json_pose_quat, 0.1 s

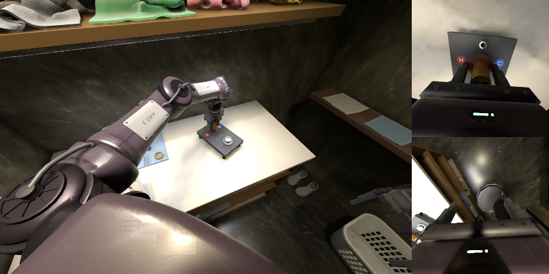R 356 -302 294, 0 0 -100, -87 -50 0, 110. L 654 273 96, 0 0 -100, 95 -33 0, 56. Base. Camera 125 36 689, 56 31 -77, 48 -88 0
{"right": {"position": [0.356, -0.302, 0.294], "rotation": [0.000, -0.866, 0.499, -0.001], "gripper": 0.110}, "left": {"position": [0.654, 0.273, 0.096], "rotation": [0.001, -0.815, -0.580, 0.001], "gripper": 0.056}, "base": [0.000, 0.000, 0.000]}

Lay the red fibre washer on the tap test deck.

{"left": {"position": [0.655, 0.273, 0.080], "rotation": [0.001, -0.815, -0.580, 0.000], "gripper": 0.046}}
